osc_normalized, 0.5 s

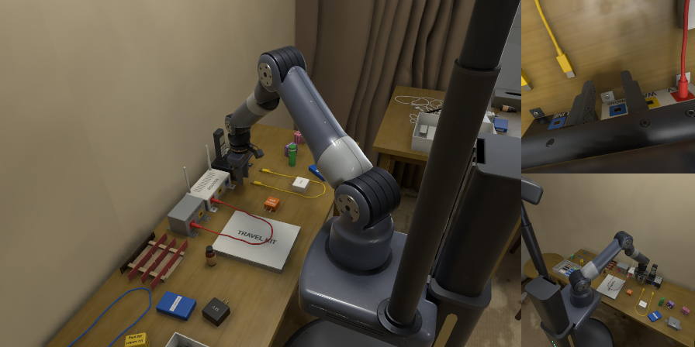R 522 -264 75, 0 0 -100, -2 100 0, 35. Base. Camera -10 667 894, 35 -72 -60, -91 -41 -4

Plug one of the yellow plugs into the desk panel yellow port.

[-0.159, -0.360, -0.007, -0.004, 0.000, 0.014, 0.37, 0.000, 0.000, 0.000]
